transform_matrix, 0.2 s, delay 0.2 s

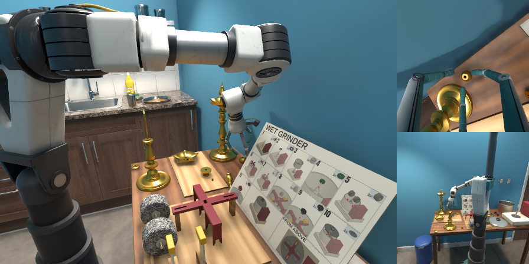R 622 -424 58, 32 -12 -94, -81 48 -34, 49, tips 0 -31 199, 27 16 200, -27 15 199. Base. Camera -297 -559 509, 87 34 -35, 34 -94 -5
matrix: -0.497 -0.807 0.319 0.622 -0.866 0.485 -0.123 -0.424 -0.056 -0.337 -0.940 0.058; gripper: 0.049; thumb: 0.000 -0.031 0.199; index: 0.027 0.016 0.200; middle: -0.027 0.015 0.199
base: 0.000 0.000 0.000

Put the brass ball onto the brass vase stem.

matrix: -0.496 -0.808 0.318 0.624 -0.866 0.484 -0.123 -0.420 -0.055 -0.337 -0.940 0.019; gripper: 0.027; thumb: 0.000 -0.020 0.198; index: 0.013 0.007 0.197; middle: -0.014 0.008 0.197
